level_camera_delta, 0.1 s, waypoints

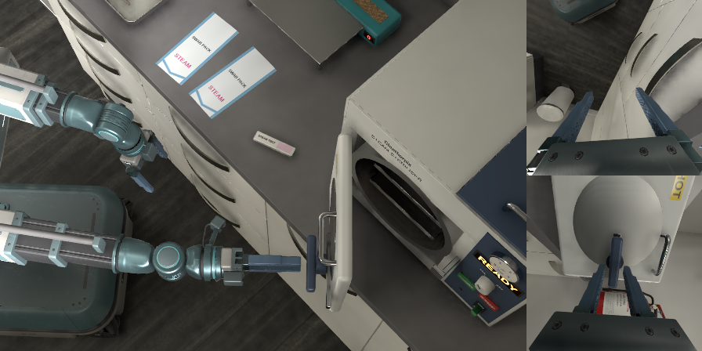R 22 1347 347, 100 0 -3, 0 -100 0, 34. L -298 1579 636, 20 98 -6, 32 0 95, 80. Camera 2426, -3 93 37, 100 3 0

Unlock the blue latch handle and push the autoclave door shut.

R526500500500500500500 L499501500
